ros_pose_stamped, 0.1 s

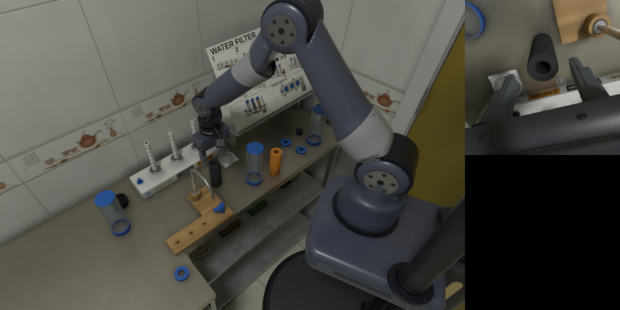R 535 -28 912, 1 0 -100, 39 92 0, 64. Base. Camera 141 544 1614, 35 -62 -71, -89 -46 -3
pose: {position: {x: 0.5346, y: -0.0279, z: 0.9123}, orientation: {x: 0.198, y: 0.980, z: 0.000, w: 0.005}}
gripper: {position: 0.0643}
base: {forward: 0.0000, left: 0.0000, turn_left: 0.000}

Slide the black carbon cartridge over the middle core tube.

pose: {position: {x: 0.5345, y: -0.0281, z: 0.8949}, orientation: {x: 0.198, y: 0.980, z: 0.000, w: 0.005}}
